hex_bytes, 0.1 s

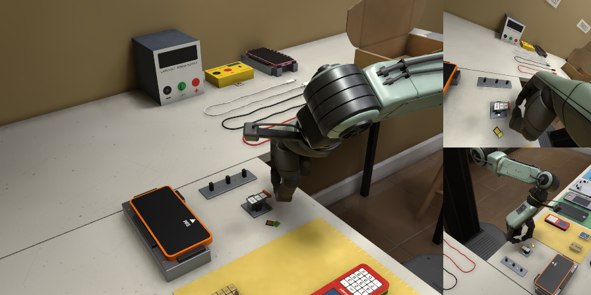R 71 432 559, -16 99 1, 0 -1 100, 0, tips 22 42 129, 24 68 130, 8 52 85, -13 49 75. Camera 461, -3 52 85, 100 6 0

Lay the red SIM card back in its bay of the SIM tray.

81480F7E682680071FFFF800800800800800800800800800800800800
